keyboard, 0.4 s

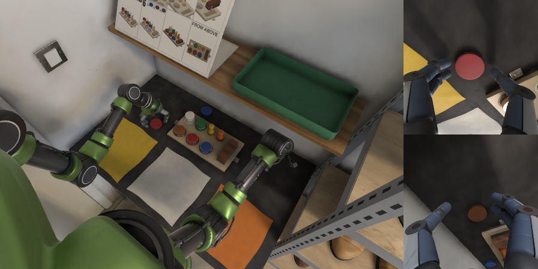R 311 920 437, 0 100 0, -85 0 -53, 73, tips 0 -46 145, 12 45 146, -12 44 146. L -208 967 666, 0 100 0, 98 0 20, 72, tips 0 45 146, 12 -44 146, -12 -44 146. Base. Camera 991, 1 85 52, 100 -1 0

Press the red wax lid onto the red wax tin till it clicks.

L> f4 x1
